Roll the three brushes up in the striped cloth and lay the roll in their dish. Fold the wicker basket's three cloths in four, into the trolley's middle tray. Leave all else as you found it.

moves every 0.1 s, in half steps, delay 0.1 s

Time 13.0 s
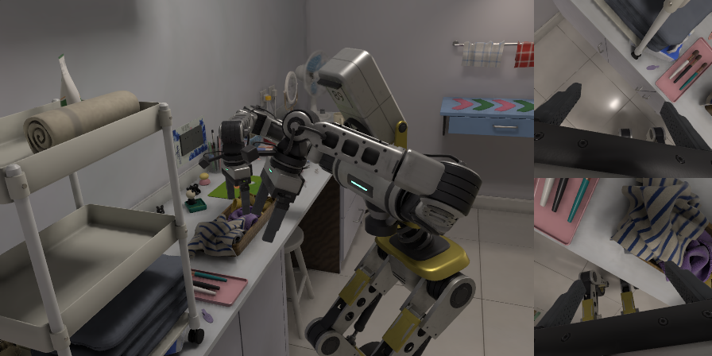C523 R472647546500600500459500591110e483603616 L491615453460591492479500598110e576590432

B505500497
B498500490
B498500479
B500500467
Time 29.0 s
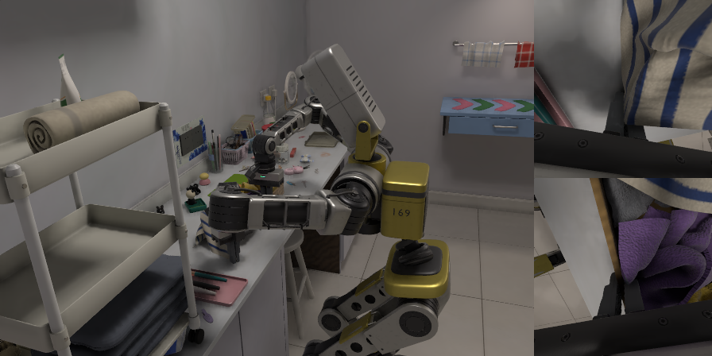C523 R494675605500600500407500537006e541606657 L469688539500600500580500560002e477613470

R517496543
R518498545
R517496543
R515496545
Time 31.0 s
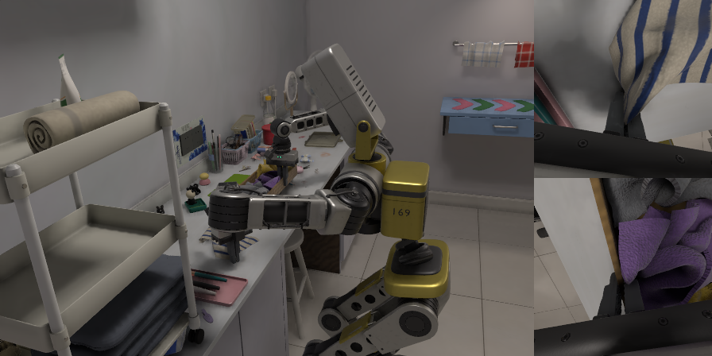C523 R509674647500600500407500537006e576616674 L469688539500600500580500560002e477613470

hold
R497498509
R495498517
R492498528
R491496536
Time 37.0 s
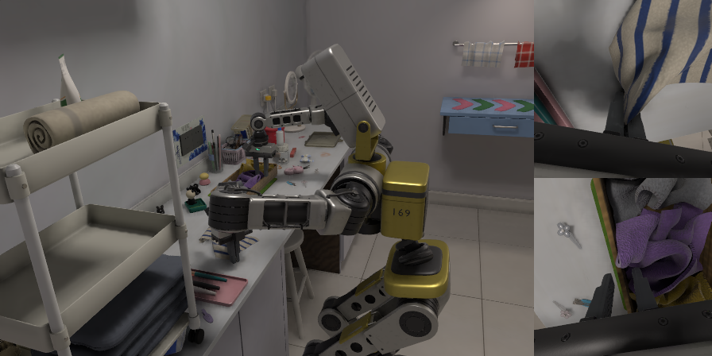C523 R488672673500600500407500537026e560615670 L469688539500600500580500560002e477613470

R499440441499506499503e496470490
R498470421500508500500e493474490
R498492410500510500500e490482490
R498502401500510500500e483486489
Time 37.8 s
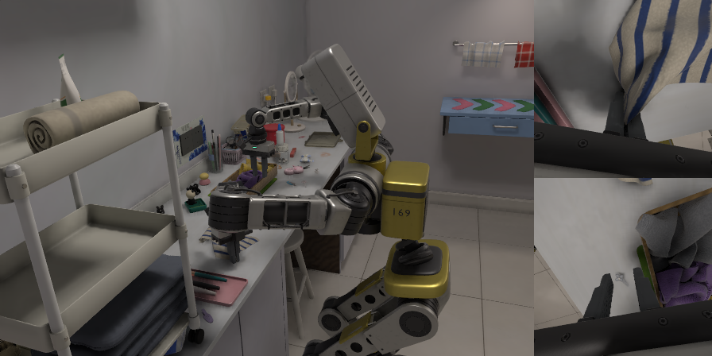C523 R488661637500600500413500549029e555606666 L469688539500600500580500560002e477613470

R498502401500508500500e460482470
R498502401500510500500e458480466
R498502404499510499500
R498502404497510500500
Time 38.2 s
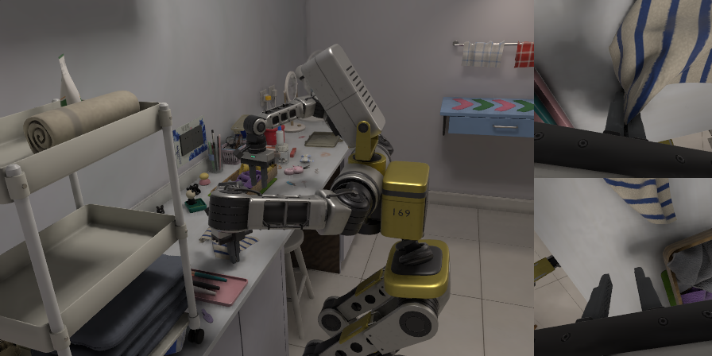C523 R487662615500600501416500555032e546602659 L469688539500600500580500560002e477613470

R498504401499510501503
R498502401500510500500e452482446
R496504402500510500500e453482439
R492516407500508500500e453492439
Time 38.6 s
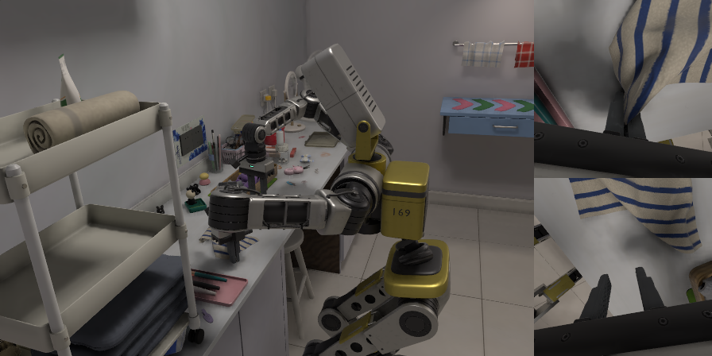C523 R487663593500600500421500561035e535599648 L469688539500600500580500560002e477613470

R487530413499506499500e450506439
R480548423e452516440
R474560434
R479554450499500501500
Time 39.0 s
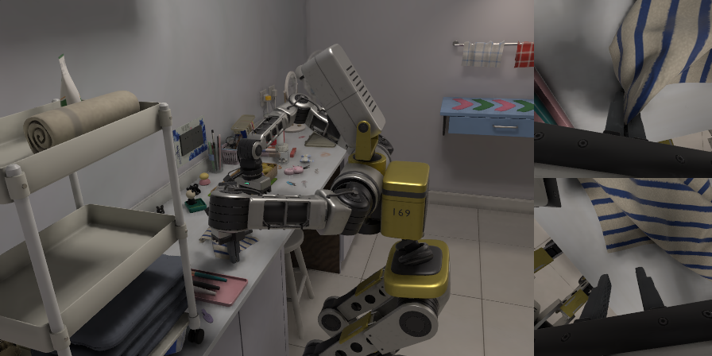C523 R484671575501600500423501564035e524599634 L469688539500600500580500560002e477613470

R484538465
R491520483
hold
hold
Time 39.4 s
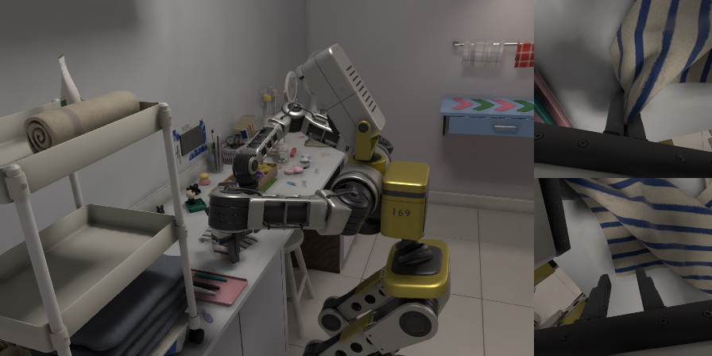C523 R481678568501600500423501564035e519604627 L469688539500600500580500560002e477613470

hold
R501502501 L500500500500506500500
R501504501 L500500500500514500500
R500508503 L500500497500524500500
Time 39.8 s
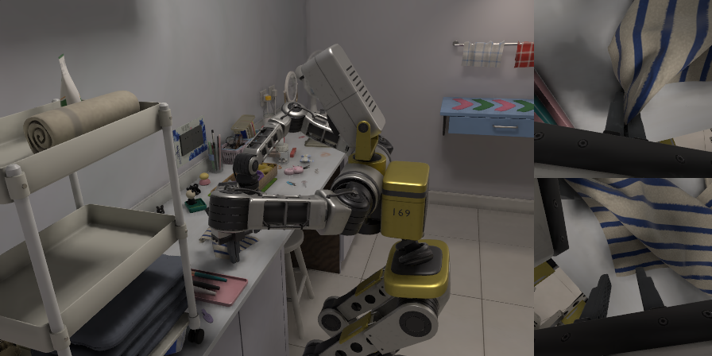C523 R481678568500600499423501564035e519604627 L469688539500600500582500557002e477613470

R501510501 L500500497500530500500
R501510501 L500498500500534500500
R501510501501500501500 L500498500500534500500
R501510501 L499500499500532500500
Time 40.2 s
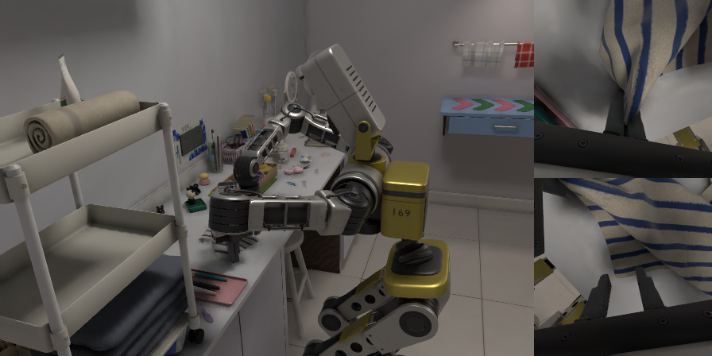C523 R481680569500600500423500564035e518605627 L469687539500600500593500536002e477614470

R503510500 L500500497500532500500
R501510501 L500498497500534500500
R501510501 L499498499500534500500e501494501
R500512500 L499500499500532500500
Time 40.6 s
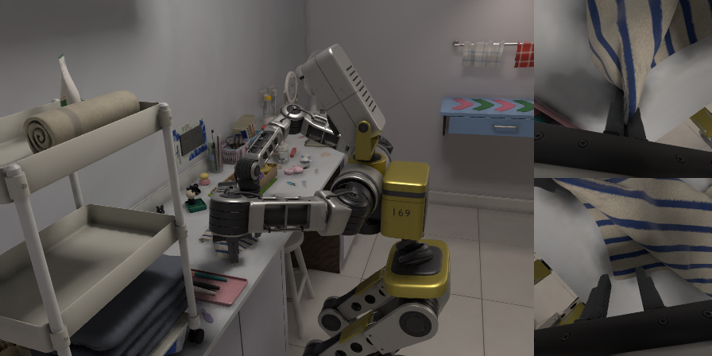C523 R481683569500600500423500564035e518606627 L469687538500600500599500512002e477615469

R500512500 L500500500500532500500
R500510500 L501500499500534500500
R500510500 L499498499500534500500
R500512500 L499498499500532500500
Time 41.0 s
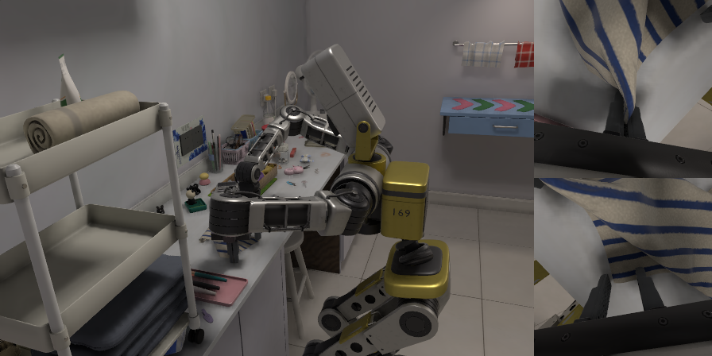C523 R482685569500600500423500564035e518607627 L469687538500600500599500486002e477615469

R500510500 L499500499500530500500
R500508500 L500500500500526500500
R500506500 L500500500500520500500
hold
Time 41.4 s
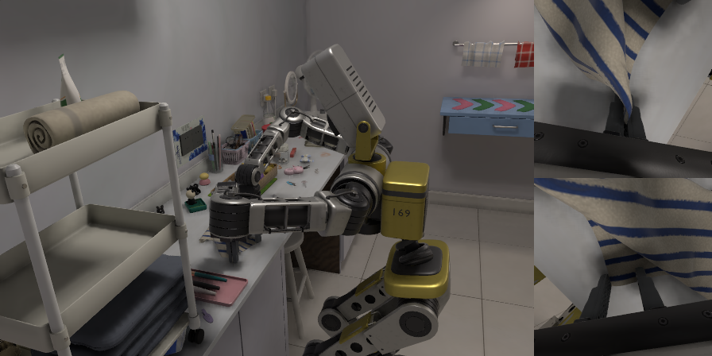C523 R482687569500600500423500564035e517609627 L468687538500600500594500466002e477615468

hold
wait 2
R500502500
R500504500
hold
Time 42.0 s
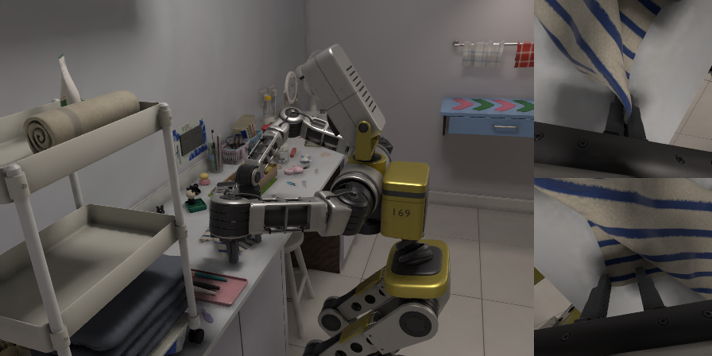C523 R481688569500600500423500564035e517609627 L468687538500600500593500463002e477616468

R500502500500500500495
R500504500
R500506500
hold
L500500500
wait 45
R500506500500500500493
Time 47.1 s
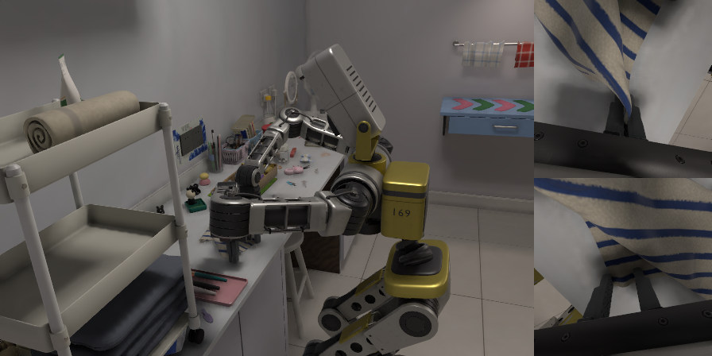C523 R481688569500600500423500564030e517609627 L469687538500600500593500464002e477616468

hold
hold
hold
R500506500500500500494
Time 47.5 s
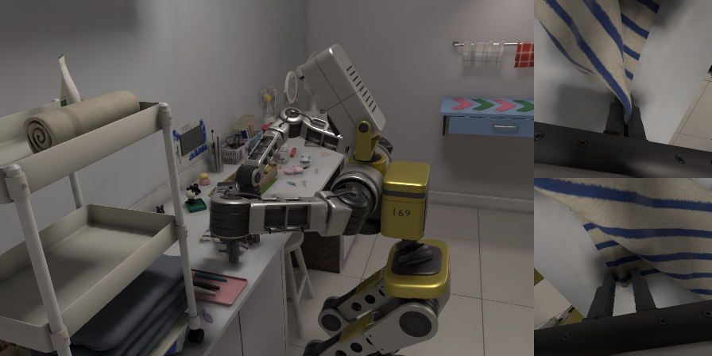C523 R481688569500600500423500564023e517609627 L469687538500600500593500464002e477616468

hold
hold
hold
R500508500500500500494
hold
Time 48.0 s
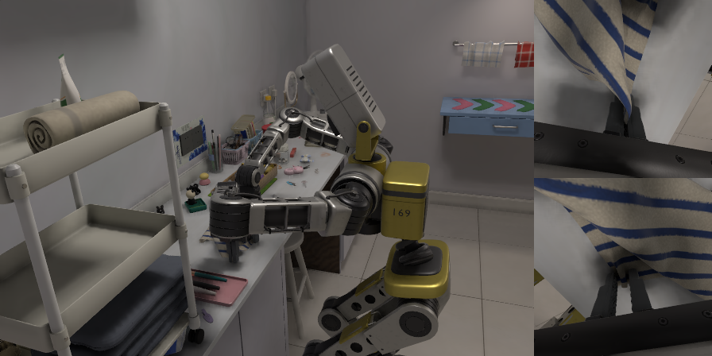C523 R481688569500600500423500564017e517609627 L469687538500600500593500464002e477616468

R501506501
hold
R500506500500500500496
hold
hold
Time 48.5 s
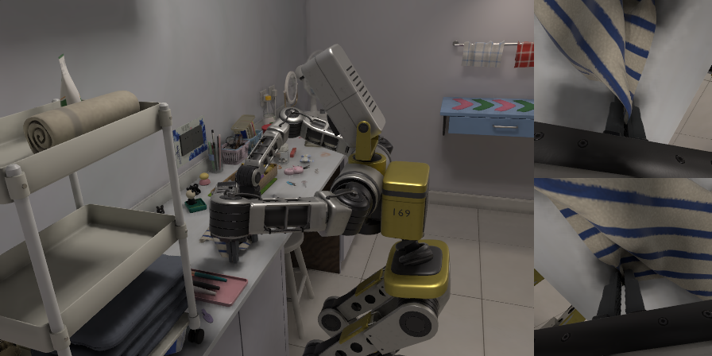C523 R481688569499600500423499564007e517609627 L469687538500600500593500464002e477616468

hold
hold
hold
hold
hold
hold
hold
hold
hold
hold
hold
hold
hold
hold
hold
hold
hold
hold
hold
hold
hold
hold
hold
hold
R501504501
hold
R500506500
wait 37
R501496501 L500496500
R503484506 L501492501
R504466507500498497500 L503486500
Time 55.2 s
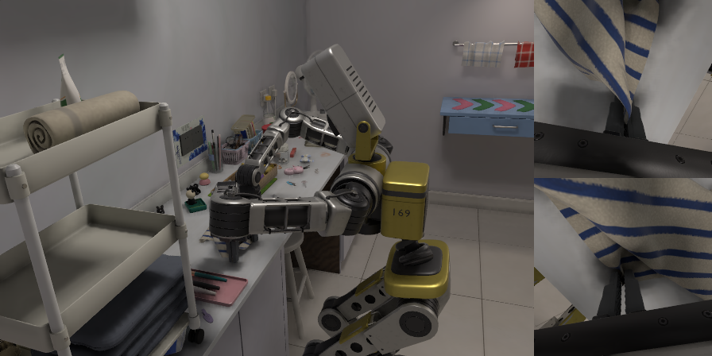C523 R482687569500600500423500564007e517609627 L469687538500600500593500464002e477615468

R506456511500496497500 L503482500
R507456518500492500500 L503480500500502500500
R512462525500486500500 L503480503e503484503
R512468528500482500500 L504482501
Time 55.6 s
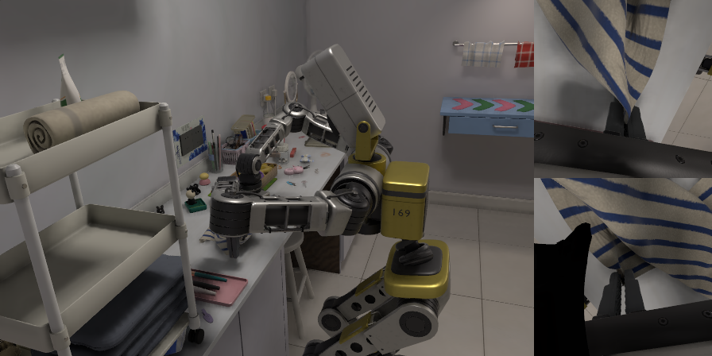C523 R483678572500600500420500560007e520605631 L469682538500600500593500463002e478614468

R513474527500482500500 L504482501
R513478527500482500500 L504482501
R512478525500482500500e520486522 L501482501
R511478527500484500500 L501480501
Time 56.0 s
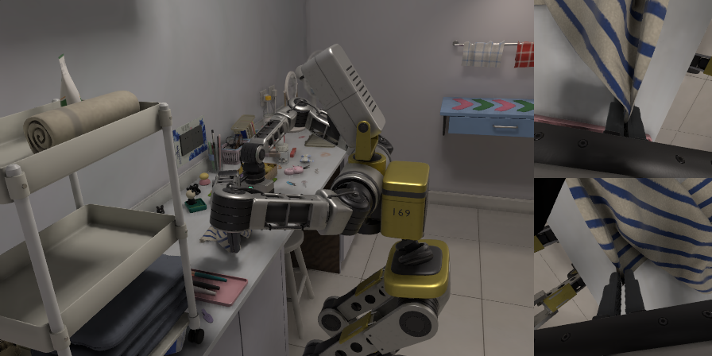C523 R486672578500600500412500548007e524603637 L470678539500600500593500463002e478611468

R512480525501484499500 L503480500
R510484524501486499500 L503486500
R507488515500490500495 L501490501
hold
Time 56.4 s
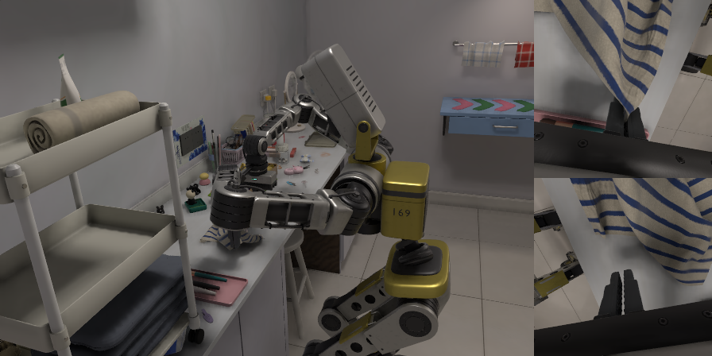C523 R488668583500600500408500538001e528601642 L471675539500600500593500463002e479610468

hold
hold
hold
R500500500 L500500500
R500500497500502500510 L499502499
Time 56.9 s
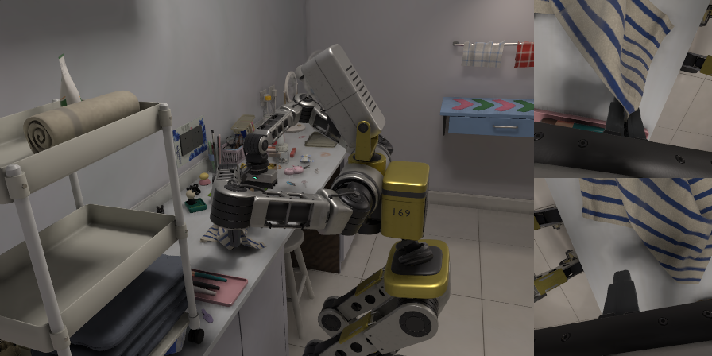C523 R489668584500600500407500537000e529601642 L471674539500600500593500463002e479610468

R500504486500508500507 L496506496
R499506475500514500507 L493510493
R499510466500520500500 L490516490
R498512459500524500508 L488520489
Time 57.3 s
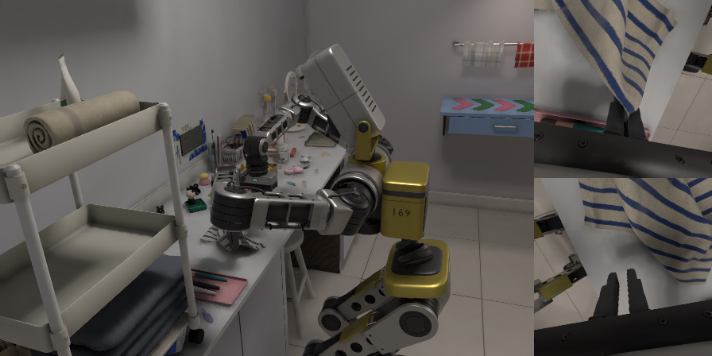C523 R488668580500600500410500544013e527601640 L469676538500600500593500463002e479610467

R498512456500524500500 L488520489
R498512456500524500508 L488518489
R499512458500526500500 L488518489
R498516456499524501507e483496459 L490520488
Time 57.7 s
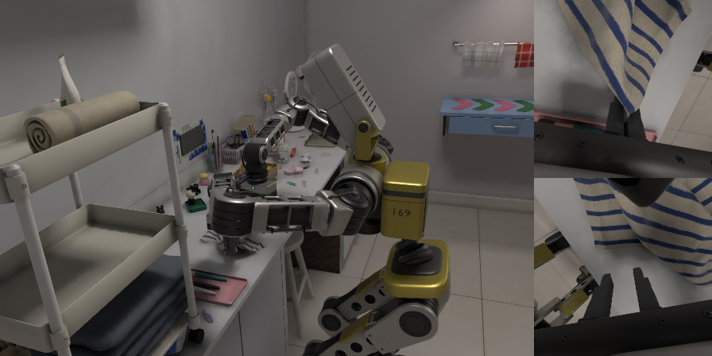C523 R488671570500600500420500560029e523601633 L467680535500600500593500463002e479613465

R496524452499522501500e482498455 L490520488
R496530455500518500500 L488518489
R495532468 L490514493
R497526483 L496508496
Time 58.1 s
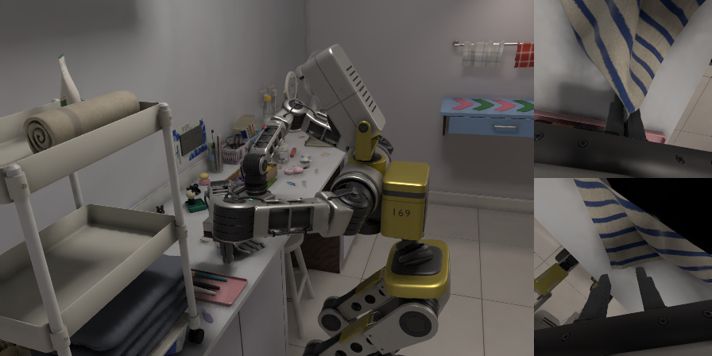C523 R487677561500600500430500572036e519601623 L464684533500600500593500463002e479615464

R498512493 L499502499
hold
hold
R500504500
R500510500
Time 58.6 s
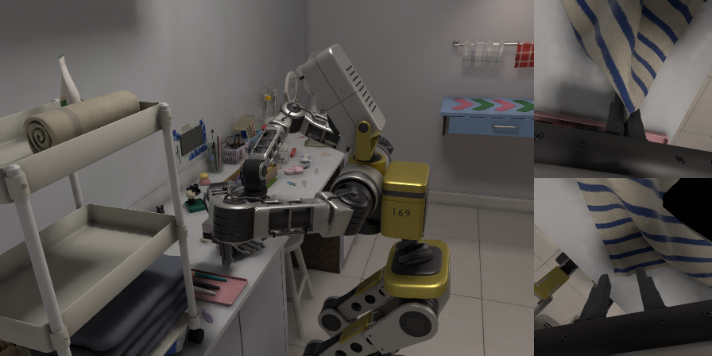C523 R487679559500600500430500572036e517603621 L464685533500600500593500463002e479616463

R501518499
R501524499
R501526499
R501524499
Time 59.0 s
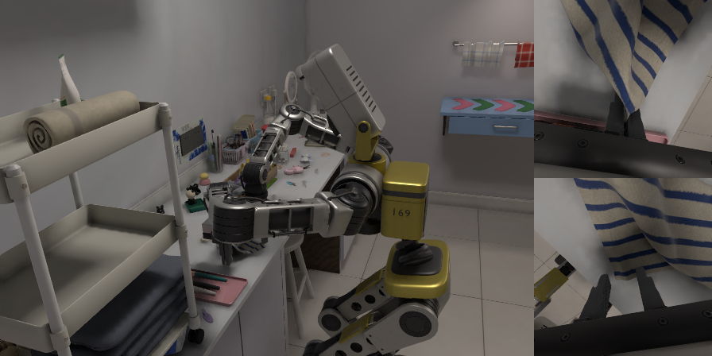C523 R487683559500600500430500572036e516605621 L464685533500600500593500463002e479616463

R500520500
R500514500
hold
R500502500
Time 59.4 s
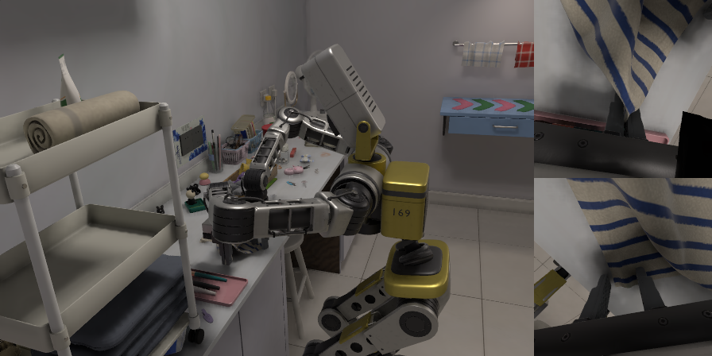C523 R487687559500600500430500572036e515607620 L464685533500600500593500463002e479616463

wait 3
R500502500
R500504500500500500494
hold
R500504500
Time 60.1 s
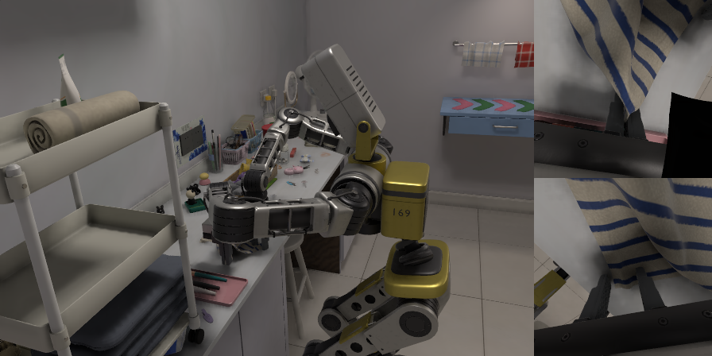C523 R487688559500600500430500572030e515607620 L464685533500600500593500463002e479616463

hold
R500504500500500500494
hold
R499504501
